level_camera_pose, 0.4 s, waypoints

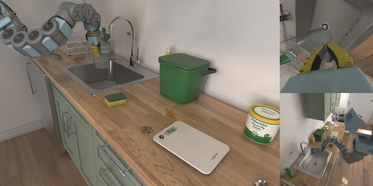R -237 304 1107, 6 94 34, -16 34 -93, 1. Base. Camera 1371, 2 45 89, 100 -4 0
R441576527506594534484534407001 B500500500

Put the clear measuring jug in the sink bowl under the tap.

R448603544506594534484534408000
